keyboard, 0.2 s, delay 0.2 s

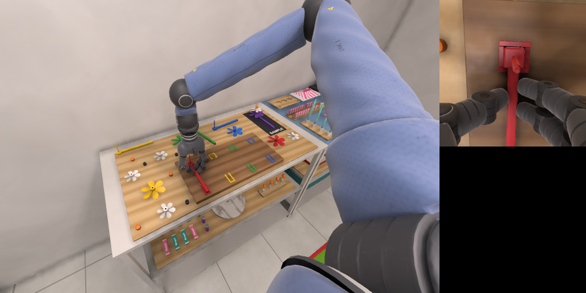R -114 609 541, 0 100 0, 87 0 49, 8, tips 0 -16 177, 15 14 178, -15 15 178. Base. Head -28 41. Camera 660, 0 66 75, 100 0 0

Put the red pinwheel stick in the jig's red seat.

> z12 thumb 0 -3 0 index 0 3 0 middle 0 3 0
